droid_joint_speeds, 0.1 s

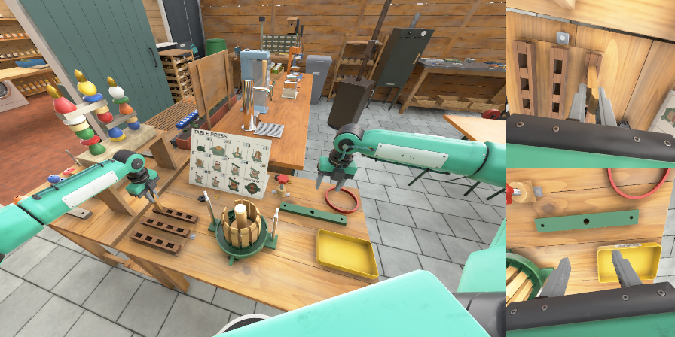R joints 101 74 -107 118 -90 83 -112, 483 -391 221, 0 0 -100, -41 -91 0, 60. L joints 71 41 -80 79 77 -85 97, 679 290 113, 0 -1 -100, 87 -50 1, 13. Torso joints 677. Base. Camera 137 -20 695, 72 -17 -67, -24 -97 0

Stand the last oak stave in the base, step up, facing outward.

[-0.22, -0.05, -0.06, -0.37, -0.10, -0.24, -0.02, 0.50, 0.11, -0.01, 0.05, 0.11, 0.06, -0.16, -0.16, 0.94, -0.001, 0.000, 0.000, 0.00]
